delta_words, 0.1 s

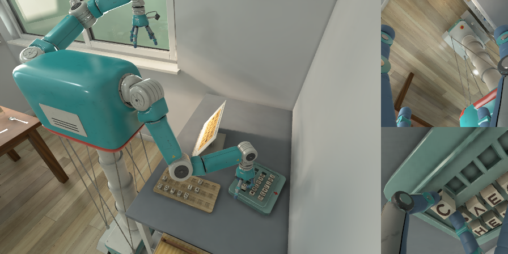R 259 838 554, 10 99 -10, 79 -14 -60, 20, tips 0 -17 123, 93 0 112, 0 16 123, -93 0 111. L -245 326 1072, 0 100 0, 92 0 -39, 126, tips 0 73 123, 73 0 123, 0 -73 123, -73 0 123. Base. Camera 894, 0 65 76, 100 0 0

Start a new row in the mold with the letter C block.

R near 1 tipleft 1 close 15t500501499i500500500m500498499r500500500 B500500500
